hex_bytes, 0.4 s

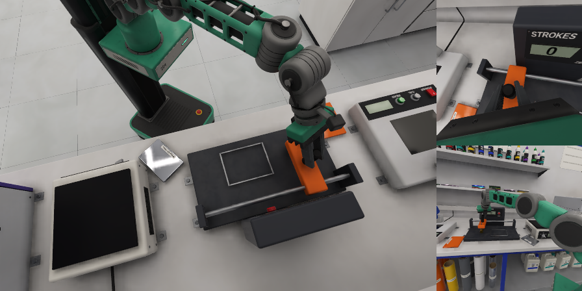R 255 536 165, 35 82 -44, -78 0 -62, 28. Camera 696, -2 93 36, 100 2 0

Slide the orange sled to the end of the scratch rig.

82D78081D800800800E85
